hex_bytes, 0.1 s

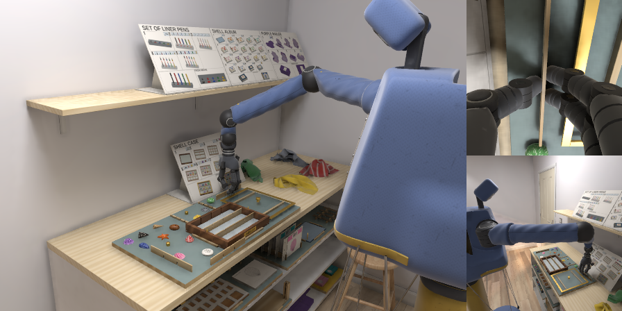R 2 726 1731, 4 100 -3, 79 -5 -61, 0, tips 0 -13 177, 15 10 178, -15 10 178. Base. Camera 772, 1 30 95, 100 -3 0

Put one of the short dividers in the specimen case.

800800800800800800FFF80080C7F9800800800800800800800800800
